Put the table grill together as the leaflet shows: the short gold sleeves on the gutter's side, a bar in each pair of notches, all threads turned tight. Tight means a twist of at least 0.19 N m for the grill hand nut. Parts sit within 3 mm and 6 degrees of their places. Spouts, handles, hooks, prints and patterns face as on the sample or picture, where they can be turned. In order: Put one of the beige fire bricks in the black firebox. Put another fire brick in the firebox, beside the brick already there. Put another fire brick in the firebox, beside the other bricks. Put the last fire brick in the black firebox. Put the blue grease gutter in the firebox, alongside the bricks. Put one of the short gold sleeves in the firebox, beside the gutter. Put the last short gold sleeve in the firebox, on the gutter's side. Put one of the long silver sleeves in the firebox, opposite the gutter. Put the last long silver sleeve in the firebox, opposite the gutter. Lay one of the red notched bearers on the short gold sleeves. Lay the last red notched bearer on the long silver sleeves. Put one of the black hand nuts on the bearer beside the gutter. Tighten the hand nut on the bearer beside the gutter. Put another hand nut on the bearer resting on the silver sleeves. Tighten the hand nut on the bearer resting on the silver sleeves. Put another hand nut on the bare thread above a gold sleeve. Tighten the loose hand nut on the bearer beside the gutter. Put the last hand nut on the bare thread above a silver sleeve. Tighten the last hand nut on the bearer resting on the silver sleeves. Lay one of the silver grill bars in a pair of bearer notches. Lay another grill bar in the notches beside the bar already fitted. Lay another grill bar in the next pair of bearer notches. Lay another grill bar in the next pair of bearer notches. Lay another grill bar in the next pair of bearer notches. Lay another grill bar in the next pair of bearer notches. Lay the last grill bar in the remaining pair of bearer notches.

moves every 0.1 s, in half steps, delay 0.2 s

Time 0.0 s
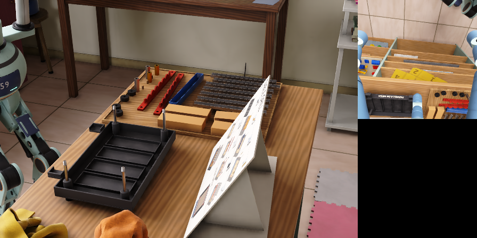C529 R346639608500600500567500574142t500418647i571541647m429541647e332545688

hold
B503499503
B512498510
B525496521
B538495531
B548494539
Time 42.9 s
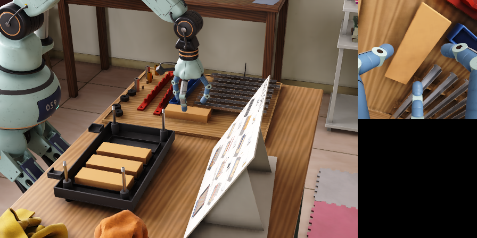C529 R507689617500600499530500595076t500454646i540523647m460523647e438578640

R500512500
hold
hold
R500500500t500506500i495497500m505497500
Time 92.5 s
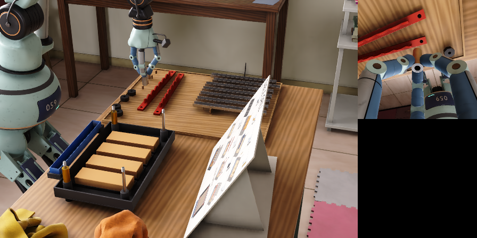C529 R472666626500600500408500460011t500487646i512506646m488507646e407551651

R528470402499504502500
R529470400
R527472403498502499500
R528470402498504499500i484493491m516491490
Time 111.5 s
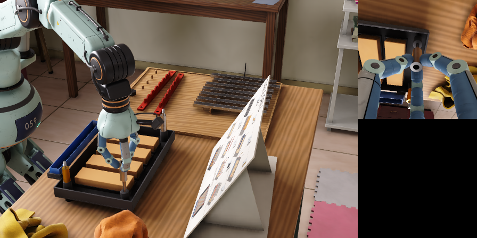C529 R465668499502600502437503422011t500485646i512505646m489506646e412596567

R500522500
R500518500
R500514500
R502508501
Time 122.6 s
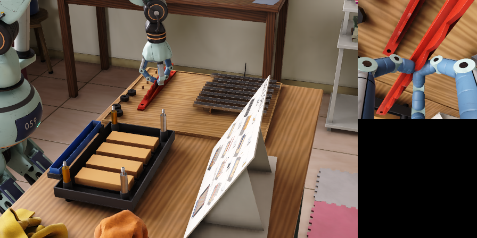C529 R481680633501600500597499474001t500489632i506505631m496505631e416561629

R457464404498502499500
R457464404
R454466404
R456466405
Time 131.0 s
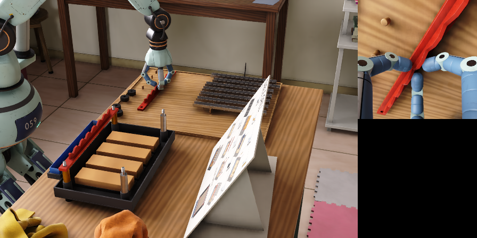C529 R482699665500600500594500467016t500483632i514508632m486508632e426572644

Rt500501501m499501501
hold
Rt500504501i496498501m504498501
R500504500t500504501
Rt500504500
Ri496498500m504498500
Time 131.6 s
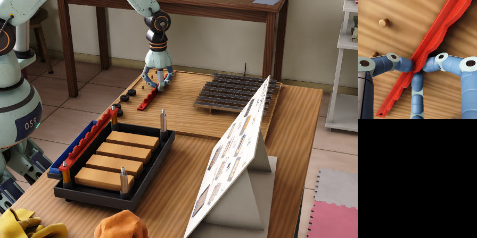C529 R482699665501600500594499467012t500486632i512507632m488507632e427573644

Rt500499500i501500500m504497500
Ri501500500m504497500
Rm504497500
Rm504497500
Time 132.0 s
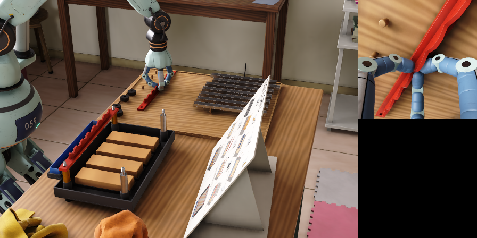C529 R482699665501600500594499467006t500487632i509506632m492506632e427573644

Rt500504498i495497497m504497497
Rt500511493i486492489m513492488
Rt500518487i479488479m519488478
Rt500518486i479488478m521486476
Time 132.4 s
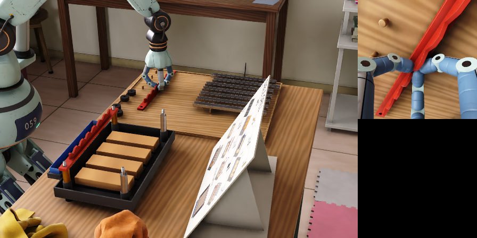C529 R482700665501600500594499467003t500487632i509505631m495504632e427573644

Rt500518486i479487478
hold
R501504498
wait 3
R500502500
R500488500
R500470497
R499446486t500518486
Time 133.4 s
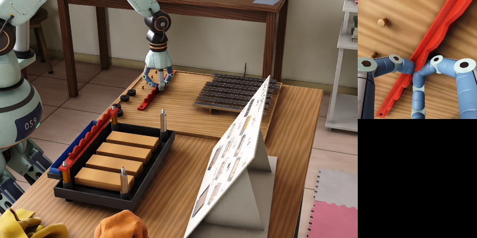C529 R482700665501600500594499467002t500488631i507505631m496505631e427573644

R498430468
R499440438500498500500
R497460412
R498470398
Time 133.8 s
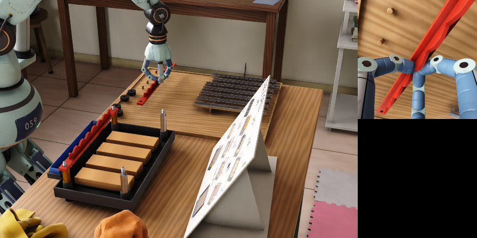C529 R482690661501600500594499467001t500488632i507505631m496505631e422567641

R499470396
R496472397498500499500
R495472398498498499500
R496470397
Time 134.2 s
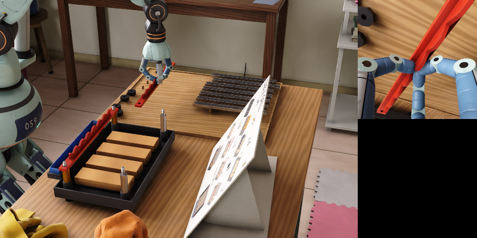C529 R481683641501600500595499468001t500489632i507505631m496505631e417562631

R498472398
R498472398
R496472397498498499500
R496472397
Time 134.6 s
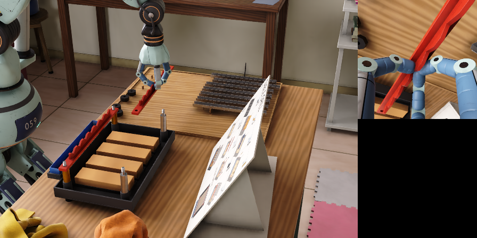C529 R480678621501600500595499469001t500489632i507505631m496505631e413559623

R498472398
R499472396
R498472398
R496472397498498499500
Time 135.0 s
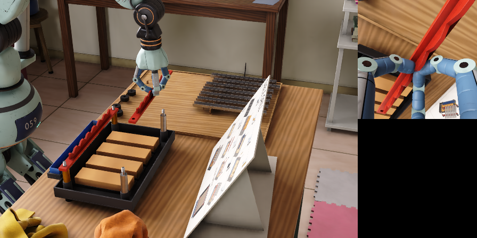C529 R480672599502600500595498469001t500489632i507505631m496505631e410559616

R496472397
R497472399
R498474398497500500500
R498476398
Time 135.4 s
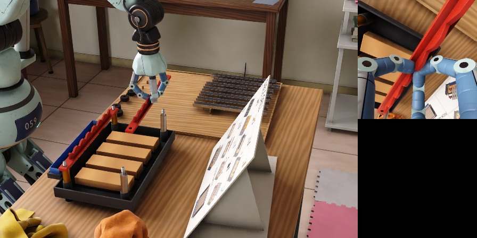C529 R479666574503600500595497470001t500489632i507505631m496505631e410561608

R498478398498500499500m521485474
R497482399
R498488408498498499500
R498504436
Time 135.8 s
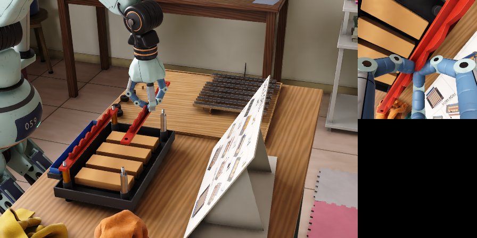C529 R479661551503600500596497471001t500489632i507505631m496505631e412566599

R498518468
R500514487
hold
hold
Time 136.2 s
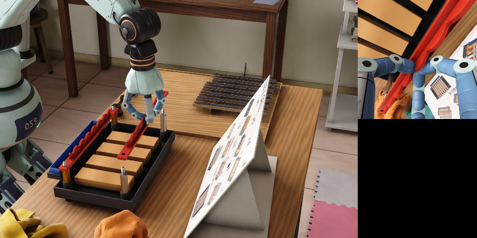C529 R478662537503600499596497471001t500489632i507505631m496505631e414572591

hold
R499498502
R499500502
R497510500497500500500
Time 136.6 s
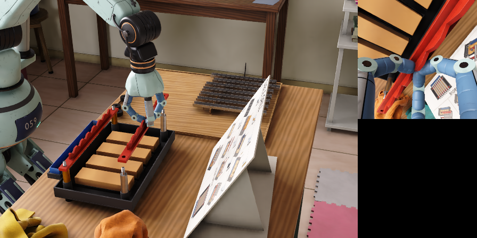C529 R479663536504600499596496471001t500489632i507505631m496505631e414573590

R497520500496500499500
R497524500496500499500
R497522500497502500500
R498518499
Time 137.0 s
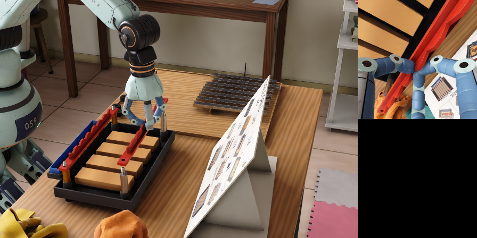C529 R478666536504600497596495472001t500489632i507505631m496505631e414572591

R498516499
R499512502
R499510502
R500504500
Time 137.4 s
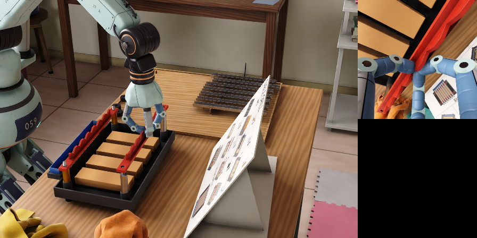C529 R478670536504600496596495471001t500489632i507505631m496505631e415574590

hold
hold
hold
R500502500
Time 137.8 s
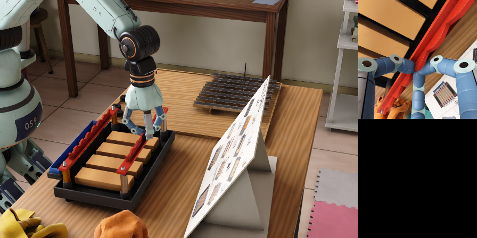C529 R478672536504600496596495471001t500489632i507505631m496505631e415574590

R500506500
R500510500
R499508502
R499504502
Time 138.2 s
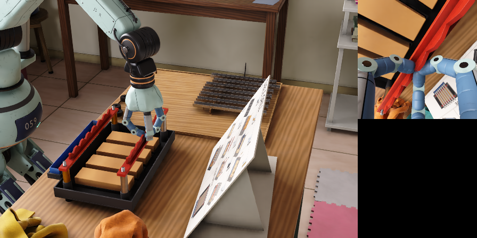C529 R478673536504600496596495471001t500489632i507505631m496505631e416575590

hold
hold
R500500500t500509494i488492490m512491488
R500498500t500500501i499500500m501500500
Rt500498500i502501500m498501500
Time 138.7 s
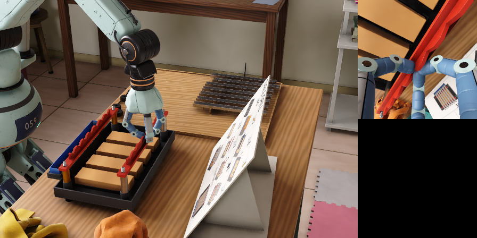C529 R478675536504600496596495471001t500489632i507505631m496505631e416575589

R500494500t500496500i504502500m496502500
R500484500t500494500i505503500m493504500
R500474500t500495500m493503500
R500468500t500499500i503501501
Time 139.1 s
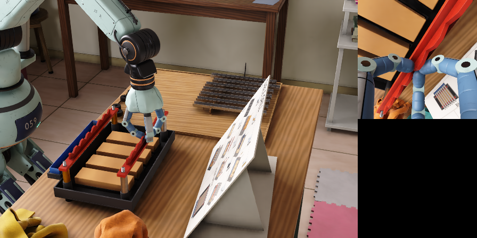C529 R478674536504600496596495471005t500487632i508506632m494506632e416575590

R500470500i502500501m497500501
R500482500t500502500
R500494500
Rm499500500
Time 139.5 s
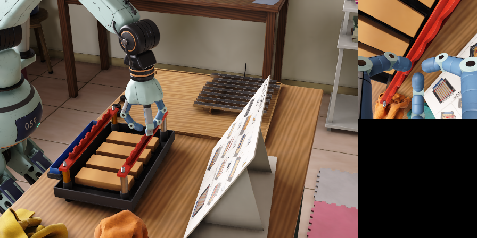C529 R478668536504600496596495471016t500483632i513508632m487509632e414573591

hold
Ri501501500
Rt500492506i507504506m493504506
Rt500474515i525514515m476514515
Rt500450516i543524516m458524516
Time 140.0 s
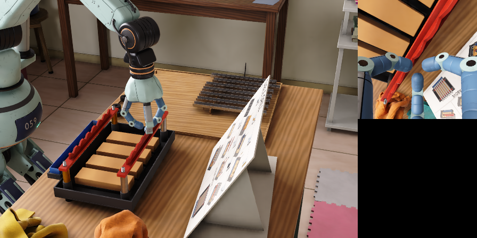C529 R478667536504600496596495471016t500484632i514508633m486509633e414573591

Rt500450508i543525508m457525508
Rt500463499i534520499m466519499
Rt500481496
hold
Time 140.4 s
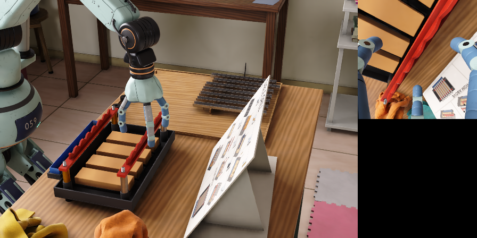C529 R478667536504600496596495471107t500437650i553530650m447531651e414573591

hold
Rm499501499
R499498502t500506500i495497499m504497499
R496488512500498500500t500514500i490494499m510494499
